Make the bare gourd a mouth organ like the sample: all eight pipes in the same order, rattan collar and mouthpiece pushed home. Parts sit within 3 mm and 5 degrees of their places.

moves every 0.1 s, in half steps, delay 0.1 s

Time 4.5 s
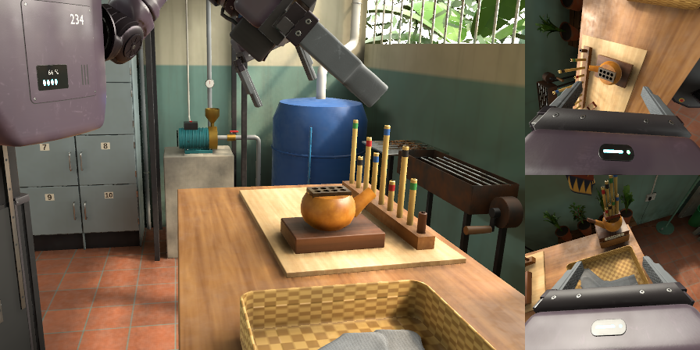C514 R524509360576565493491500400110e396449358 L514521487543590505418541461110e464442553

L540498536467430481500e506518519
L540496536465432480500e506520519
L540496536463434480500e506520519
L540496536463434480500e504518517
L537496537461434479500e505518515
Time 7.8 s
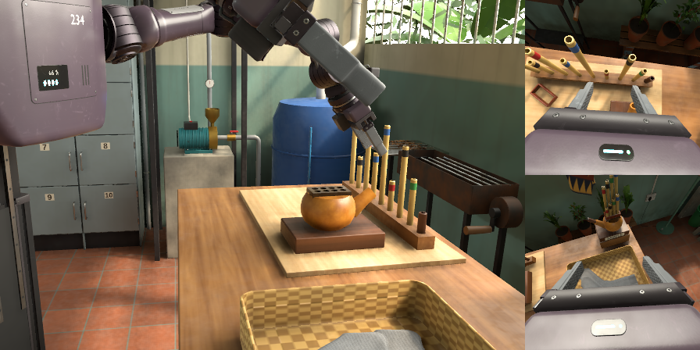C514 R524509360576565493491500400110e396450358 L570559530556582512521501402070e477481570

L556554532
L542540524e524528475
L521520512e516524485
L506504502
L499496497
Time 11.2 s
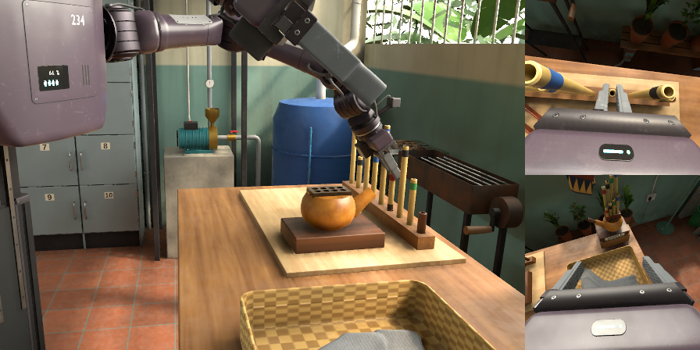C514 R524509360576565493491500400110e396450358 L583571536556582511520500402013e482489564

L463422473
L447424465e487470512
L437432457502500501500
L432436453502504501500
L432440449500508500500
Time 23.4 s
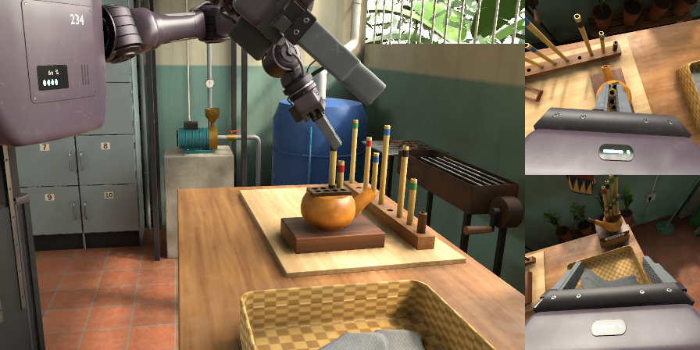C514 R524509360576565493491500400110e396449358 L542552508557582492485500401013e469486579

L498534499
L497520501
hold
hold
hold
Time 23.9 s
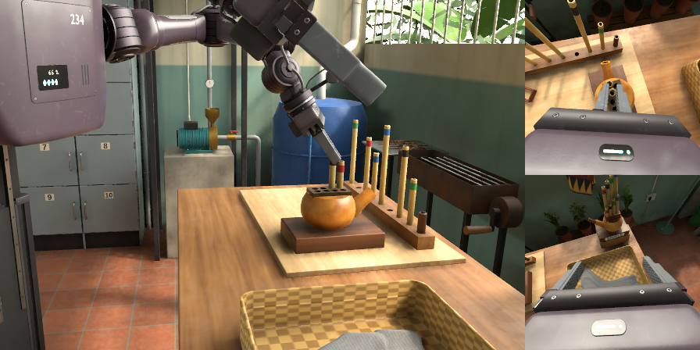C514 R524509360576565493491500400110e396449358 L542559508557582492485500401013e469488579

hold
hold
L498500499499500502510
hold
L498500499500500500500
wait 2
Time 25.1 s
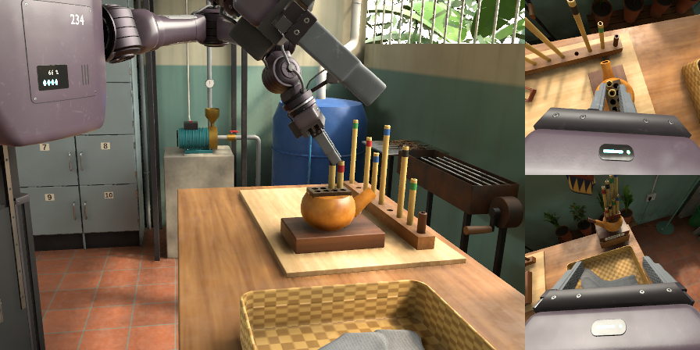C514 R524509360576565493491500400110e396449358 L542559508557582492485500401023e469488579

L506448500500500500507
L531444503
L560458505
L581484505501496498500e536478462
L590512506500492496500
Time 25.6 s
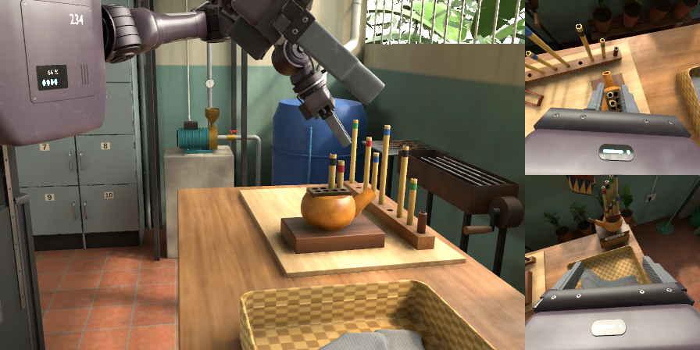C514 R523509360576564493491500400110e396449358 L550549508557582491485500401030e471485577

L591530508500488494500
L586542509501486492500
L585542508499484491500
L580540509499486491500
L567534508501490492500
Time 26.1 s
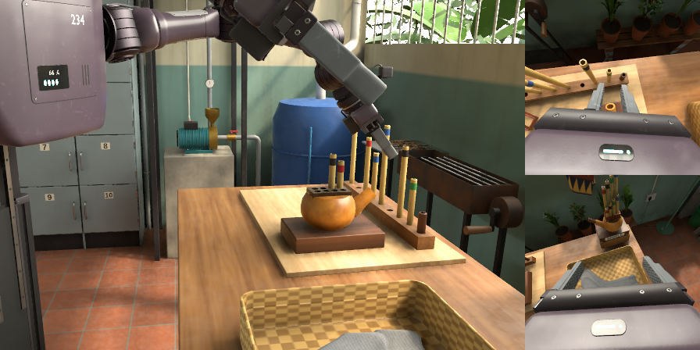C514 R524509360576565493491500400110e396449358 L575557510561579498497500400030e482485565

L548526507500492494500
L526514505
L506504502
hold
hold
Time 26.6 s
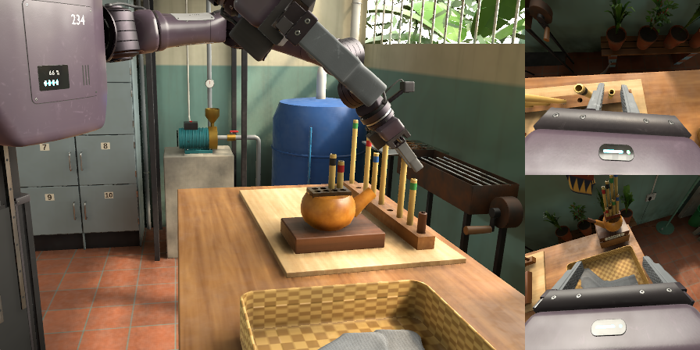C514 R524509360576565493491500400110e396449358 L587563512564577502502500400030e487488558

hold
hold
hold
L504520501
L508540501
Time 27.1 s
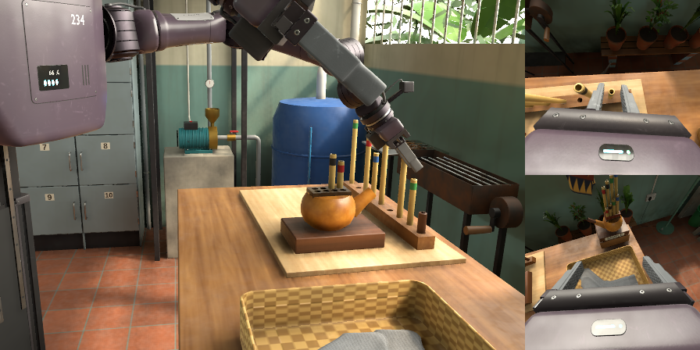C514 R524509360576565493491500400110e396449358 L587563511564577502502500400030e487488558

L506546500
L503536499e510510480
L497520501
hold
hold
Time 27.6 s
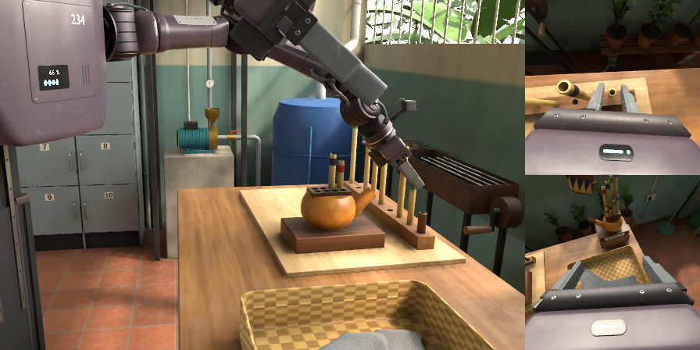C514 R524509360576565493491500400110e396449358 L589573512564577502502500400030e488491554

L498496499500500500470
L498498499
L498500499
hold
hold
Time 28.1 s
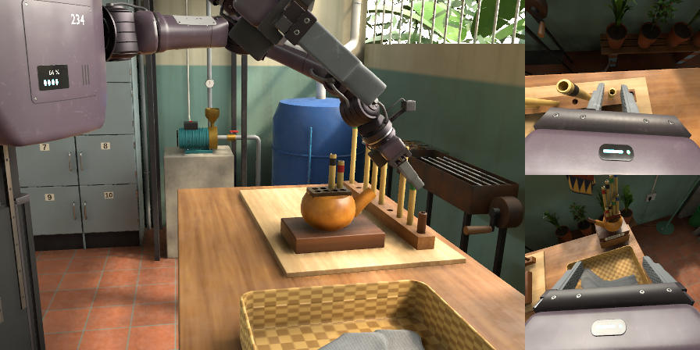C514 R524509360576565493491500400110e396449358 L589573512564577502502500400026e488491554

hold
hold
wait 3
L497480501
L496462500
L494450500
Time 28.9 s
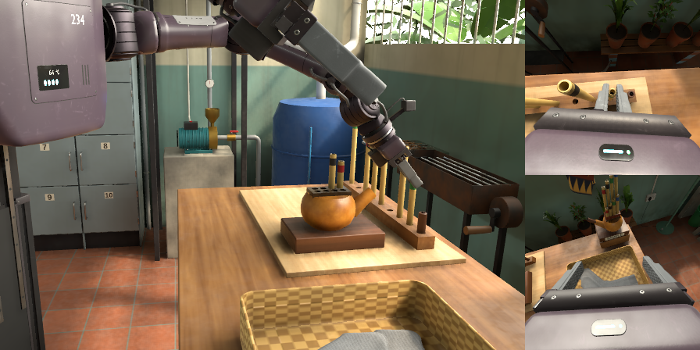C514 R524509360576565493491500400110e396449358 L589572512564577502502500400013e488491555

L487448495
L464444482500502500500
L438444471500506500500
L425442466500508500500
L417444465500508500500
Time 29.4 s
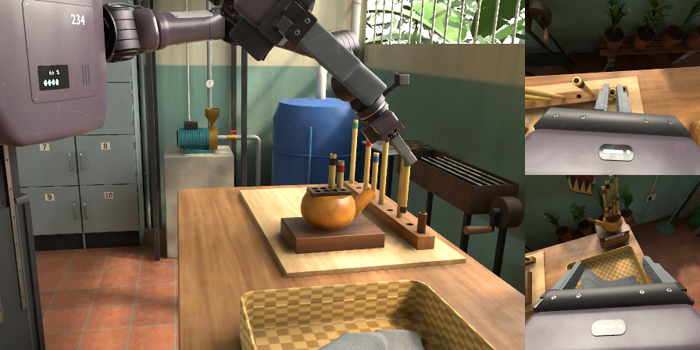C514 R524509360576565493491500400110e396449358 L581558508564577500500500400013e485485560

L415448464500508500500
L415450464499508502500
L413452463499510502500e488478510
L409456470502510501500
L403464485502508501500
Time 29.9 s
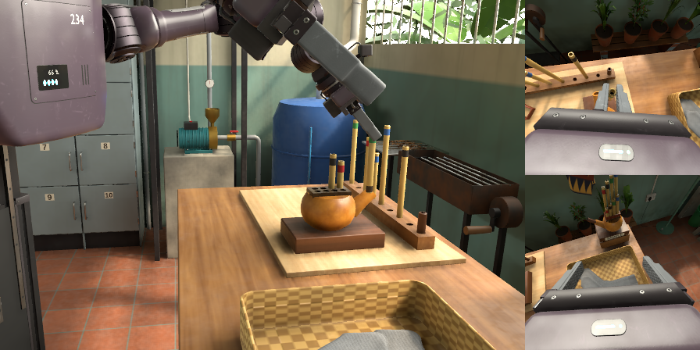C514 R524509360576565493491500400110e396449358 L559543498564576494492500400013e479481567

L403476502499508502500
L420494526499506502500
L445512545
L478522547
L504524542
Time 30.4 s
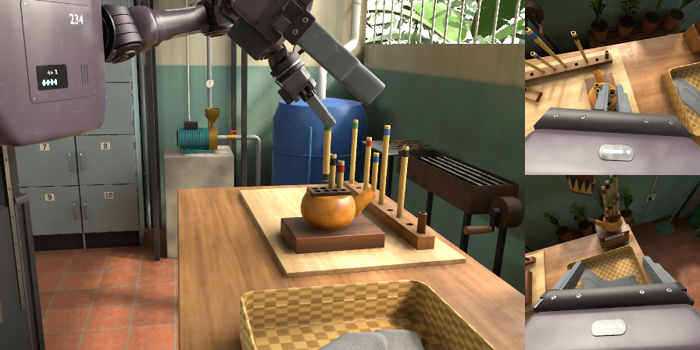C514 R523509360576565493491500400110e396449358 L537539501564577491486500401013e470483577

L508516524
hold
L498498499
hold
hold
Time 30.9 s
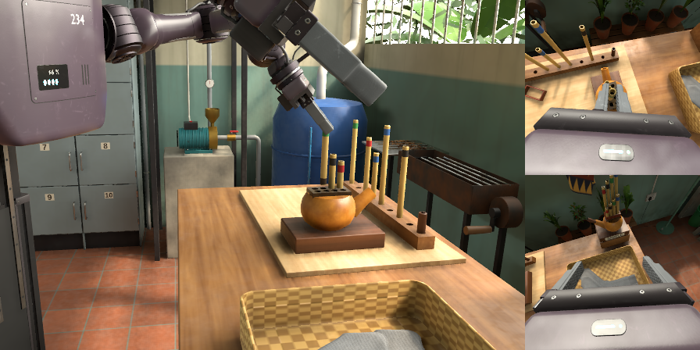C514 R524509360576565493491500400110e396449358 L538543507563577491486500401013e466486581

hold
L497506501
L497512501500502500500
L498516499
L498518499
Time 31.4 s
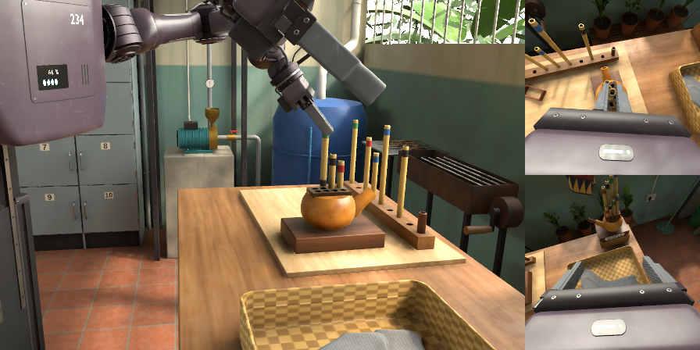C514 R524509360576565493491500400110e396449358 L538544507563577491485500401013e466487582

L497524501
L497532501
L497538501
L497536501
L497520501
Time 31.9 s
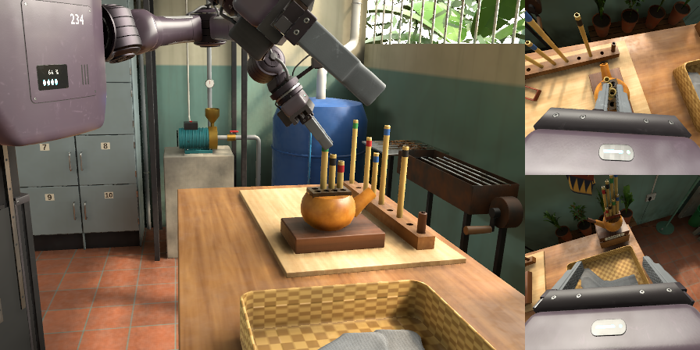C514 R524509360576565493491500400110e396449358 L538552507563577491485500401013e466489582

hold
hold
L496500499500500500510
hold
hold
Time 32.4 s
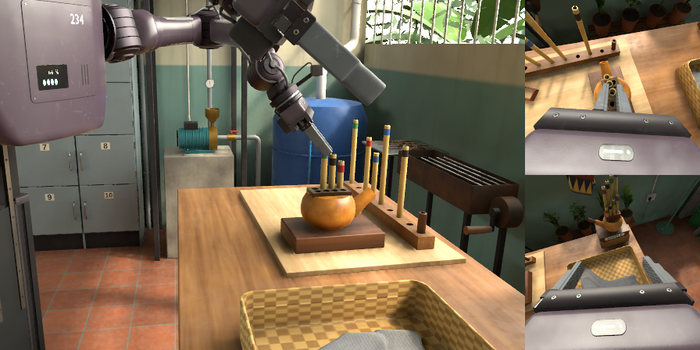C514 R524509360576565493491500400110e396449358 L538555507563577491485500401013e466490582

hold
hold
hold
hold
hold
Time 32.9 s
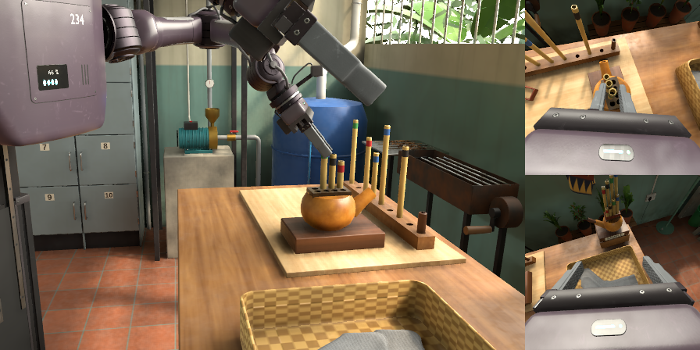C514 R524509360576565493491500400110e396449358 L538555507563577491485500401023e466490582

hold
hold
hold
hold
hold
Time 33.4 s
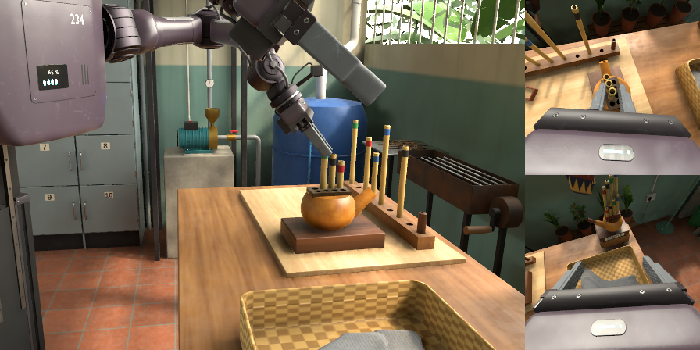C514 R524509360576565493491500400110e396449358 L538555507563577491485500401023e466490582

hold
L497498501
hold
L499484502
L499460502
L507446515500500500507
L524446539
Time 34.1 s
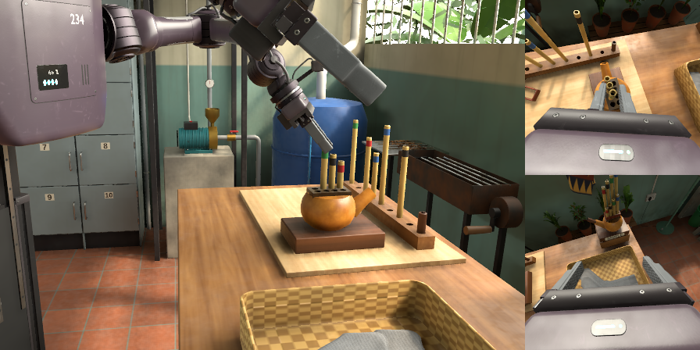C514 R524509360576565493491500400110e396449358 L538551507563577490485500401023e465489582

L539464562
L549490574
L554510578499500502500
L554522578500500504500
L551528575500500504500
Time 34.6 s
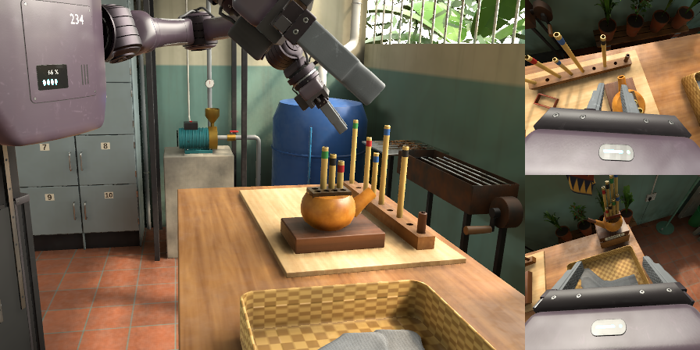C514 R524509360576565493491500400110e396449358 L549545523562578490485500401030e458491587

L549530576500500504500
L549526576501500503500
L551524575501500503500e515492489
L552524573500500504500e525490484
L554522572501498503500e534488478
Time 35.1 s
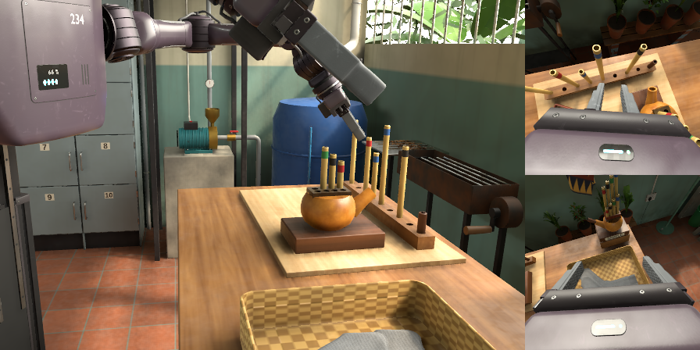C514 R524509360576565493491500400110e396449358 L564553545558581491485500401030e458492587

L549522563501498503500
L541516550
L524510533
L508502514
hold
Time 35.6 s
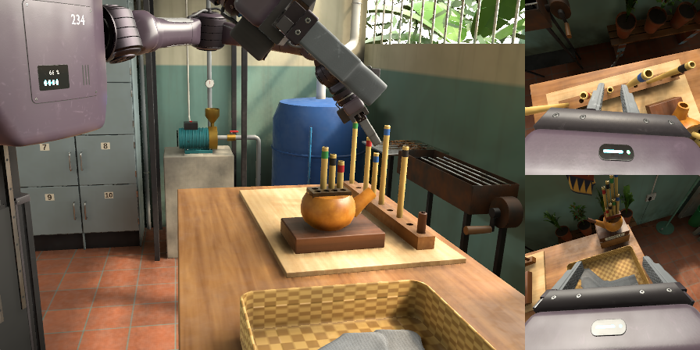C514 R524509360576565493491500400110e396449358 L577559560556582491485500401030e464490583

hold
hold
hold
hold
L503520497
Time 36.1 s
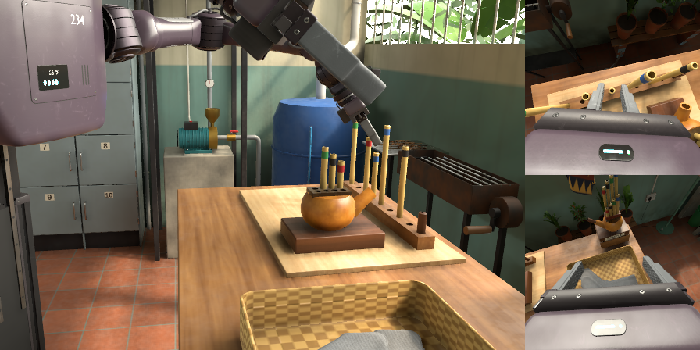C514 R524509360576565493491500400110e396450358 L577559561557582491485500401030e465490583

L508540496
L505544498
L501534498
L496518499
hold
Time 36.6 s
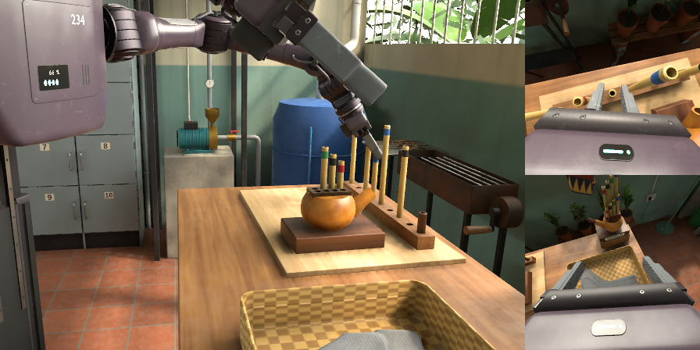C514 R524509360576565493491500400110e396449358 L579569560557582491485500401030e467492581

hold
L498496499500500500470
L498498499
hold
hold
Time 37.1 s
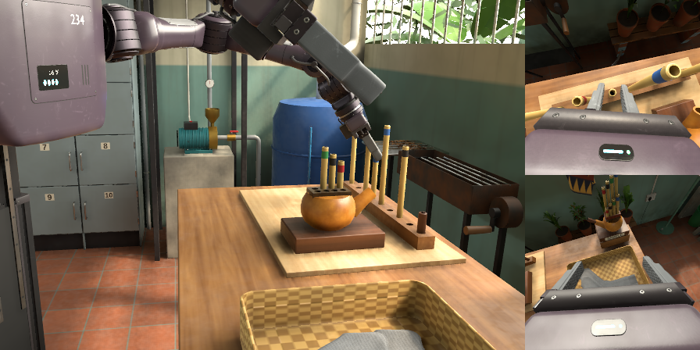C514 R524509360576565493491500400110e396450358 L579569560557582491485500401015e467492581

hold
hold
hold
hold
hold
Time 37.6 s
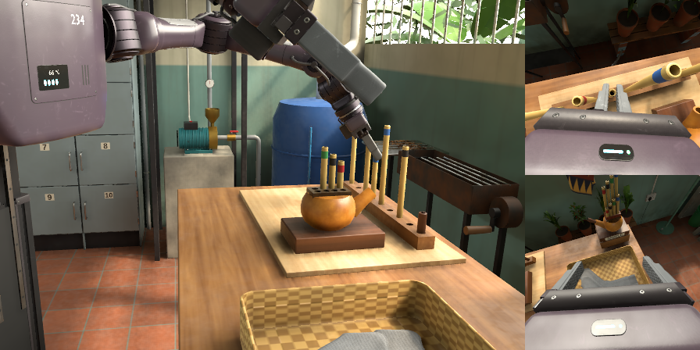C514 R524509360576565493491500400110e396449358 L579569560557582491485500401012e467492581

L498480499
L496460499
L493448495
L489442489
L474434473
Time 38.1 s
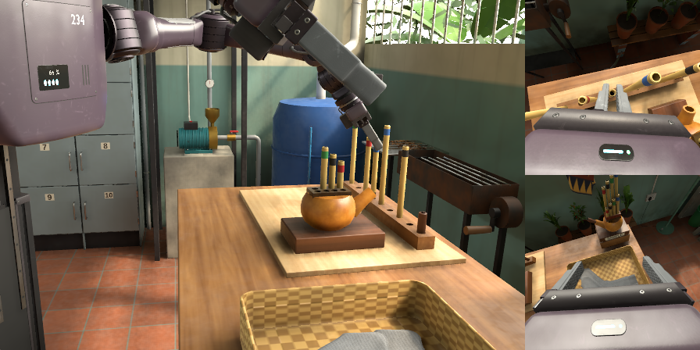C514 R524509360576565493491500400110e396450358 L578559559557582491485500401012e466490582

L456432452
L444444432
L440460422
L434470420
L429476422
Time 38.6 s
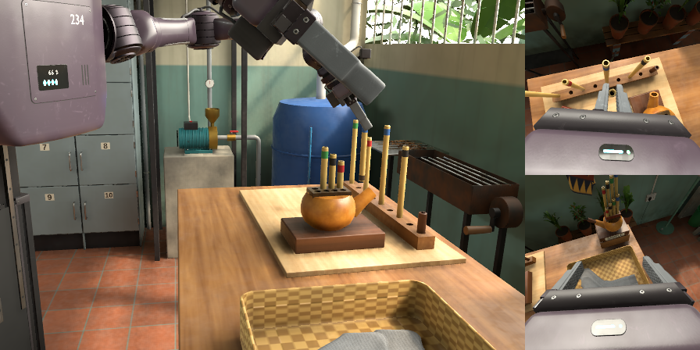C514 R524509360576565493491500400110e396450358 L563546542557582492486500401012e460490586

L425476427
L422474428
L420476428
L422478428e512480490
L422478428
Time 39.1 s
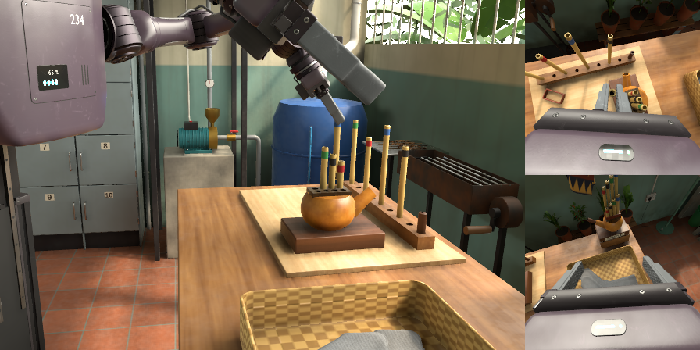C514 R524509360576565493491500400110e396449358 L543540522557582492486500401012e459489586

L424478429
L436484438
L455490449
L492504465
L520518482
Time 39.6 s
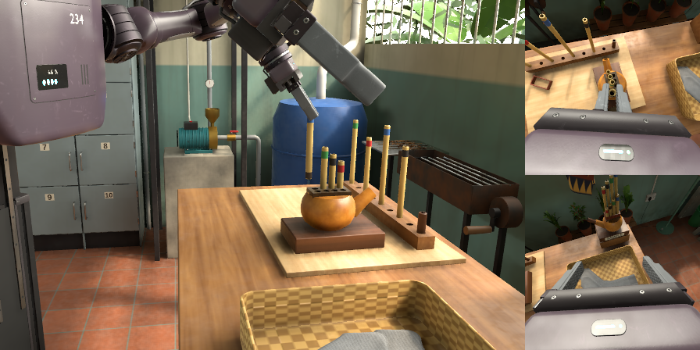C514 R524509360576565493491500400110e396449358 L529536507557582492485500401012e464484582

L522514493
hold
L497498501
hold
hold
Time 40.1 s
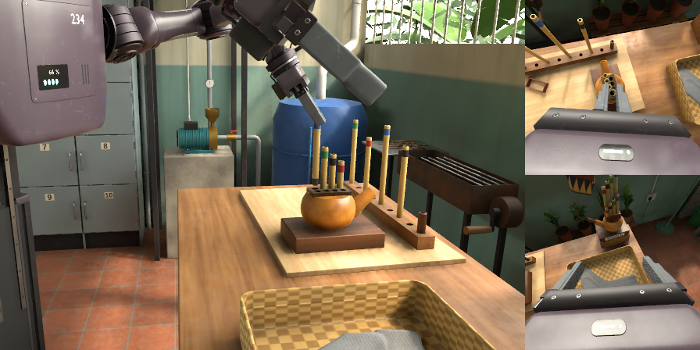C514 R524509360576565493491500400110e396449358 L533539506557582491485500401012e467483580

hold
hold
hold
L498504499
L498512499
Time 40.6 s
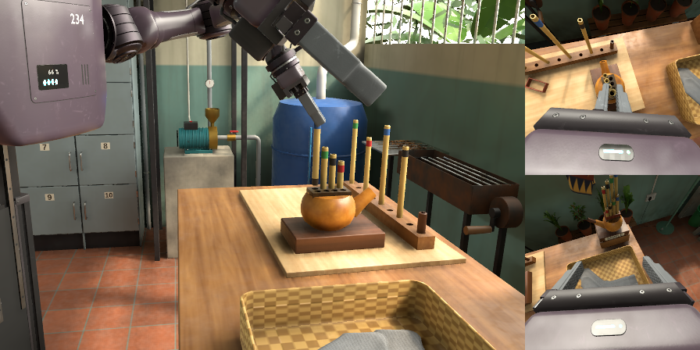C514 R524509360576565493491500400110e396449358 L533539506557582491485500401012e467483580

L497516501
L497518501
L497524501
L498534499
L498538499
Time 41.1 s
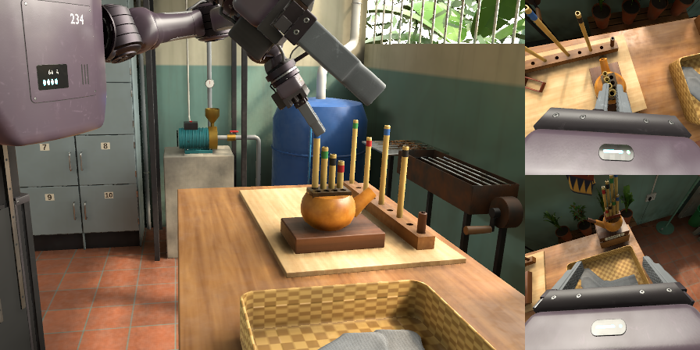C514 R524509360576565493491500400110e396449358 L533545506557582492486500401012e467485580

L497534501e503500497
L497520501
L498504499500502500500
hold
hold
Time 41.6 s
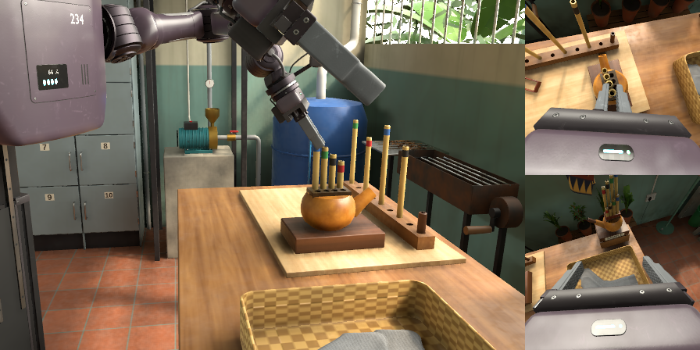C514 R524509360576565493491500400110e396449358 L533551506557582491485500401012e467486580

L497500501500500500510
hold
hold
hold
hold
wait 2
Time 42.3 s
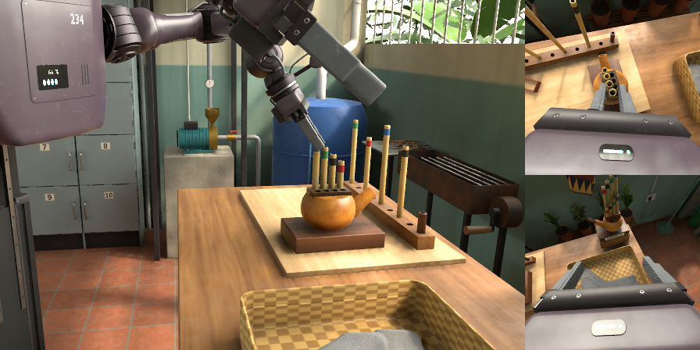C514 R524509360576565493491500400110e396449358 L533551506557582491485500401022e467486580

hold
hold
hold
L497474501
L502452507500500500508
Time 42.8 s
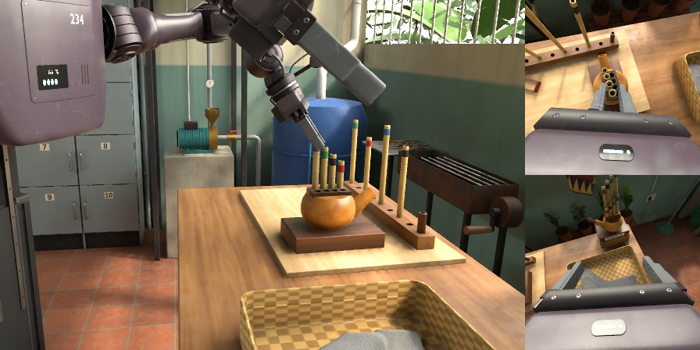C514 R524509360576565493491500400110e396449358 L533551506557582491485500401022e467486580

L519450529500502500500
L536460552500504500500
L549470569500506500500
L552476577500508500500
L553482580500510500500
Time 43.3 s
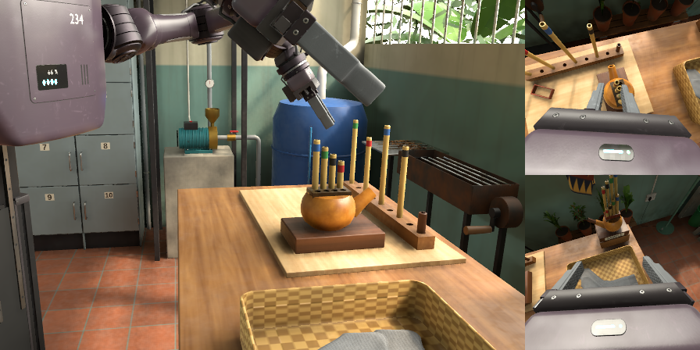C514 R524509360576565493491500400110e396449358 L541540516556582490482500402030e461487585

L551492581500510500500
L549502580501508498500
L546512581501508498500
L544520583501510498500
L542526582501508498500
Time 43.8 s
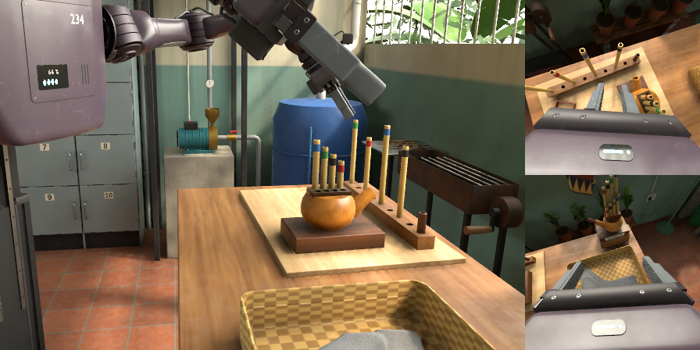C514 R524509360576565493491500400110e396449358 L555540538555582485473500404030e455492589

L542528582500506500500
L543528580500504500500
L545524579
L543520578
L536516565e529486481
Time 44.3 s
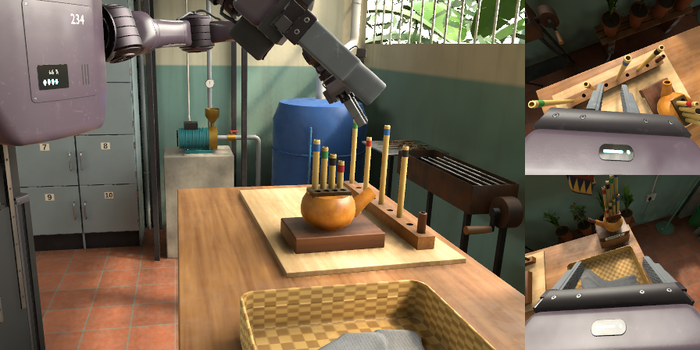C514 R524509360576565493491500400110e396449358 L568548561554582481468500405030e457492588

L525514548
L512504526
L502500507
hold
L496498499
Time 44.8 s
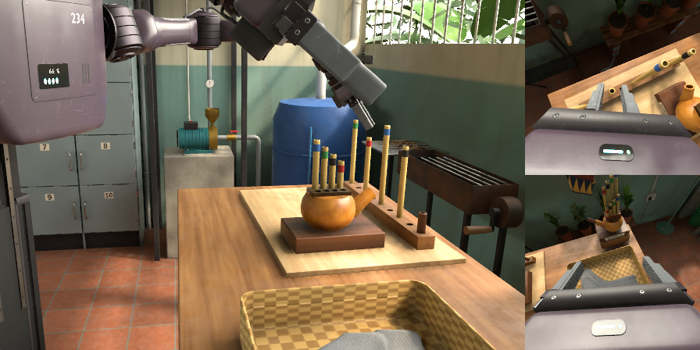C514 R524509360576565493491500400110e396449358 L575551573554582482468500405030e462490585

hold
hold
L501518496
L505540493
L504544495
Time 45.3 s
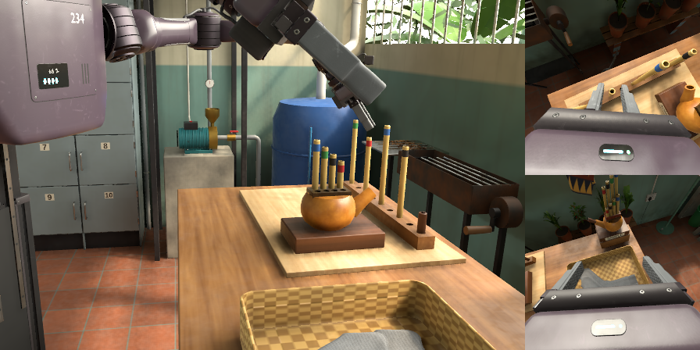C514 R524509360576565493491500400110e396449358 L575553573554582482468500405030e462490585

L501534498
L498518499
hold
hold
L496496499500500500469
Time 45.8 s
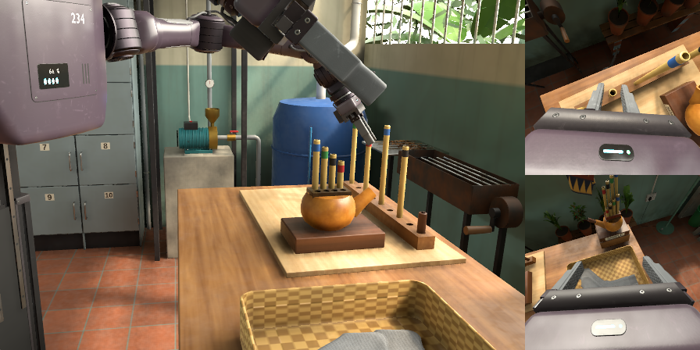C514 R524509360576565493491500400110e396449358 L576561572554582482468500405030e463492584

hold
hold
hold
L496498499
hold
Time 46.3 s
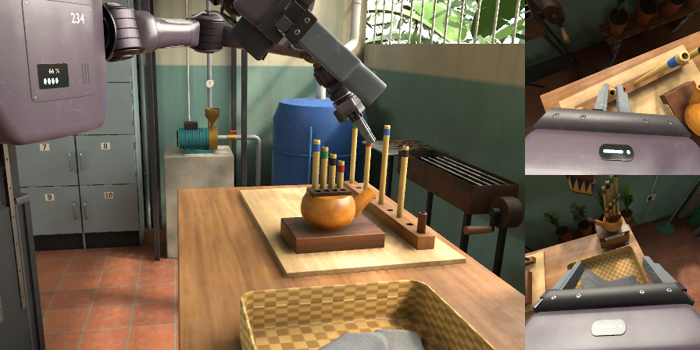C514 R524509360576565493491500400110e396449358 L576561572554582482468500405013e463492584

hold
hold
L496480499
L497460497
L496448494
